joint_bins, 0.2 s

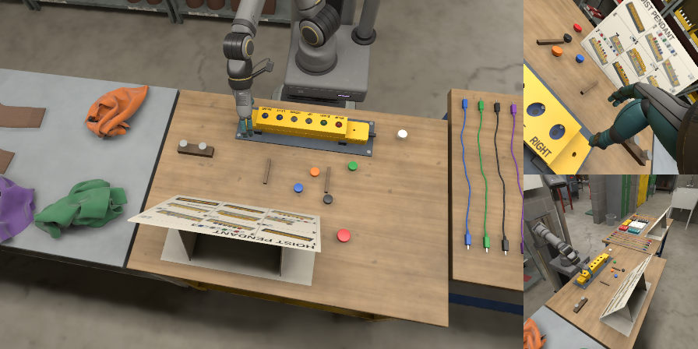R joints -60 -30 -78 113 -16 42 -22, 431 -161 106, -1 2 -100, 99 10 -1, 67, tips 12 -1 104, 20 79 105, 5 79 105. Torso joints 389. Base. Camera 956 25 1035, -37 -12 -92, -16 98 -7

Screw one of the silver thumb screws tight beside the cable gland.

86 105 87 83 118 148 106 213 128 128 128 128 128 128 128 128 128 128 128 128 128
